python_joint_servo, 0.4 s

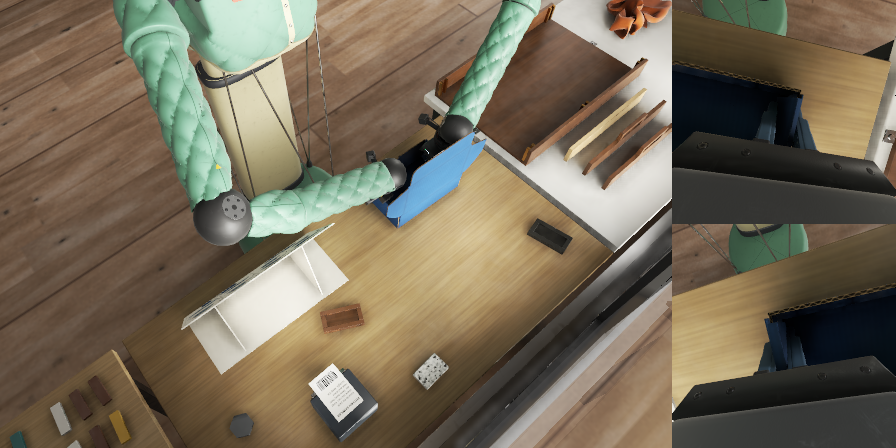R joints 70 16 -117 100 86 -64 83, 487 77 21, -37 -1 -93, -3 100 0, 9. L joints 74 55 -121 112 83 -64 60, 481 307 38, -38 -1 -92, -3 100 0, 19. Torso joints 902. Base. Camera 1163 -440 1333, -43 25 -87, 57 82 -5
right.servo_j([1.225, 0.284, -2.040, 1.746, 1.508, -1.123, 1.445])
right.gripper.move(0.009)
left.servo_j([1.284, 0.965, -2.110, 1.963, 1.446, -1.117, 1.042])
left.gripper.move(0.019)
torso.move(0.902)
base.move(0.000, 0.000, 0.000)

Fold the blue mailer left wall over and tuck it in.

right.servo_j([1.209, 0.282, -2.029, 1.719, 1.564, -1.136, 1.399])
right.gripper.move(0.000)
left.servo_j([1.247, 0.942, -2.110, 1.903, 1.498, -1.117, 0.984])
left.gripper.move(0.008)
torso.move(0.901)
